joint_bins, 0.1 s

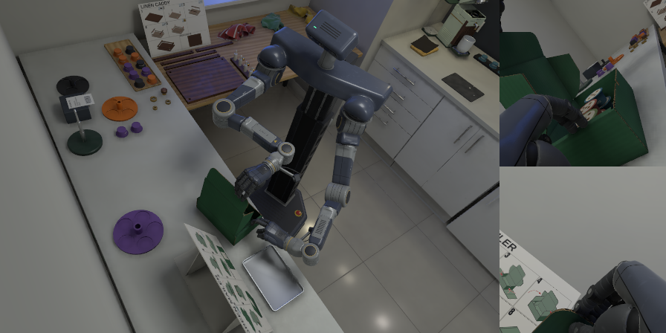R joints -3 80 -89 84 -2 -95 90, 597 74 278, 70 -10 -71, 70 -8 71, 0, tips 15 40 124, 21 51 126, 3 52 125, -12 53 122, -28 53 110. L joints 31 49 -33 39 96 -96 -100, 548 169 62, 3 -58 -82, -3 82 -58, 75, tips 15 -2 124, 24 -91 125, 6 -93 125, -10 -40 66, -21 -39 59. Torso joints 634. Base. Camera 1215 356 1334, -56 -26 -79, -60 78 16

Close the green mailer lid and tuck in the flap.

127 124 118 128 112 124 137 0 128 128 128 128 128 128 128 128 128 128 128 128 128 128 128 128 128 128 127 128 128 128 159 128 128 128 128 128 128 128 129 128 128 128 128 128 128 128 128 128 128 128
